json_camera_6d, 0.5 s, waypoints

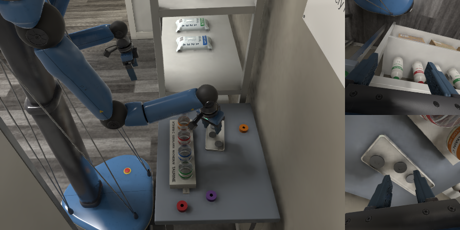R 160 49 1180, 20 51 84, -78 -44 45, 44. L -182 -209 1398, 19 66 72, -4 -73 68, 94. Base. Camera 962, -4 -68 -73
{"right": {"position": [0.160, 0.049, 1.180], "rotation": [-0.595, 0.741, -0.310, -0.779, -0.437, 0.450], "gripper": 0.044}, "left": {"position": [-0.182, -0.209, 1.398], "rotation": [-0.980, 0.163, 0.112, -0.044, -0.731, 0.681], "gripper": 0.094}, "base": [0.000, 0.000, 0.000]}

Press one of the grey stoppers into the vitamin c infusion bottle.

{"right": {"position": [0.165, 0.056, 1.191], "rotation": [-0.575, 0.753, -0.319, -0.795, -0.421, 0.437], "gripper": 0.041}, "left": {"position": [-0.182, -0.209, 1.398], "rotation": [-0.980, 0.163, 0.112, -0.044, -0.731, 0.682], "gripper": 0.094}, "base": [0.000, 0.000, 0.000]}
